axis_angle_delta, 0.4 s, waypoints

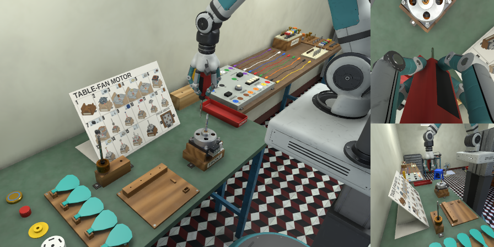R 514 45 249, 0 0 -100, 98 -19 0, 41, tips 0 -26 146, 25 -8 146, 15 23 146, -18 26 146, -28 -8 146. Base. Camera -83 823 761, 54 -62 -57, -73 -68 4

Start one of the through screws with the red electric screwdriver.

position: -4.0 2.6 0.4; rotation: 0.56 0.82 0.11 0.4; gripper: 2.6; thumb: 0.0 3.1 -2.0; index: -3.9 1.1 -3.0; middle: -2.0 -3.5 -2.8; ring: 2.4 -3.4 -2.7; little: 3.9 0.9 -2.7
